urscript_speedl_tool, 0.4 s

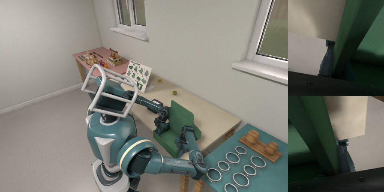R 167 1007 741, -28 94 -20, 57 0 -82, 9. L 28 997 946, -33 92 -21, 55 1 -84, 14. Base. Camera 1829, -5 55 83, 100 8 0

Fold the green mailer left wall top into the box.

speedl(in_tool([0.000, 0.000, 0.000, 0.00, 0.00, 0.00]), a=5) # right
rq_move(253) # right
speedl(in_tool([-0.002, 0.001, 0.000, 0.04, -0.01, -0.02]), a=5) # left
rq_move(243) # left
set_base([0.000, 0.000, 0.000])
